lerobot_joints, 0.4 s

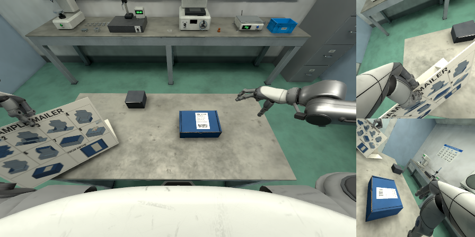R joints 52 105 -81 137 68 -7 11, 490 -339 235, 18 17 -97, 67 70 25, 104, tips 9 -10 133, 26 112 135, 7 113 135, -11 44 71. L joints 10 127 -37 123 107 -48 48, 372 574 280, -43 -26 -87, -73 -46 50, 0, tips 17 -42 133, 24 -55 135, 7 -55 134, -11 -53 131. Torso joints 790. Base. Head 0 56. Camera 124 1 676, 56 0 -83, 0 -100 0
{"right_j1.pos": 52.3, "right_j2.pos": 104.6, "right_j3.pos": -81.3, "right_j4.pos": 136.6, "right_j5.pos": 68.2, "right_j6.pos": -7.3, "right_j7.pos": 11.1, "right_grip.pos": 100, "right_thumb_x.pos": 8.7, "right_thumb_y.pos": -10.4, "right_thumb_z.pos": 132.9, "right_index_x.pos": 25.7, "right_index_y.pos": 112.4, "right_index_z.pos": 134.8, "right_middle_x.pos": 6.7, "right_middle_y.pos": 113.0, "right_middle_z.pos": 135.4, "right_ring_x.pos": -10.7, "right_ring_y.pos": 43.8, "right_ring_z.pos": 70.9, "left_j1.pos": 10.5, "left_j2.pos": 126.8, "left_j3.pos": -37.2, "left_j4.pos": 122.5, "left_j5.pos": 106.9, "left_j6.pos": -47.9, "left_j7.pos": 48.1, "left_grip.pos": 0, "left_thumb_x.pos": 17.2, "left_thumb_y.pos": -42.0, "left_thumb_z.pos": 133.4, "left_index_x.pos": 24.5, "left_index_y.pos": -55.3, "left_index_z.pos": 135.0, "left_middle_x.pos": 7.2, "left_middle_y.pos": -54.8, "left_middle_z.pos": 134.4, "left_ring_x.pos": -11.0, "left_ring_y.pos": -53.3, "left_ring_z.pos": 130.6, "t1.pos": 790.0, "forward.pos": 0.0, "left.pos": 0.0, "turn_left.pos": 0.0, "pan.pos": 0.0, "tilt.pos": 56.0}

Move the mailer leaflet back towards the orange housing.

{"right_j1.pos": 52.3, "right_j2.pos": 104.6, "right_j3.pos": -81.3, "right_j4.pos": 136.6, "right_j5.pos": 68.2, "right_j6.pos": -7.2, "right_j7.pos": 11.1, "right_grip.pos": 100, "right_thumb_x.pos": 8.8, "right_thumb_y.pos": -10.5, "right_thumb_z.pos": 133.2, "right_index_x.pos": 25.6, "right_index_y.pos": 112.2, "right_index_z.pos": 135.0, "right_middle_x.pos": 6.8, "right_middle_y.pos": 112.8, "right_middle_z.pos": 135.4, "right_ring_x.pos": -10.7, "right_ring_y.pos": 43.8, "right_ring_z.pos": 70.9, "left_j1.pos": 11.8, "left_j2.pos": 125.1, "left_j3.pos": -34.6, "left_j4.pos": 126.4, "left_j5.pos": 104.8, "left_j6.pos": -49.5, "left_j7.pos": 39.8, "left_grip.pos": 0, "left_thumb_x.pos": 17.7, "left_thumb_y.pos": -82.3, "left_thumb_z.pos": 110.4, "left_index_x.pos": 19.4, "left_index_y.pos": -31.0, "left_index_z.pos": 121.4, "left_middle_x.pos": 6.1, "left_middle_y.pos": -46.6, "left_middle_z.pos": 130.2, "left_ring_x.pos": -11.6, "left_ring_y.pos": -49.9, "left_ring_z.pos": 129.2, "t1.pos": 790.1, "forward.pos": 0.0, "left.pos": 0.2, "turn_left.pos": 0.0, "pan.pos": 0.0, "tilt.pos": 56.0}
